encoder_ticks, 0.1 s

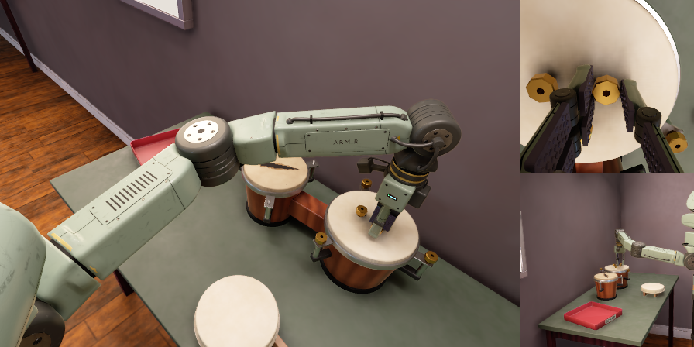R joints 26 99 81 64 -95 -103 31, 555 -538 195, 0 0 -100, -85 53 0, 23. Torso joints 616. Base. Camera 122 -303 697, 74 4 -68, 12 -99 7
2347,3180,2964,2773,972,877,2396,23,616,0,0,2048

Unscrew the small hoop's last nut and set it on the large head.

2347,3180,2964,2773,972,877,2396,34,616,0,0,2048
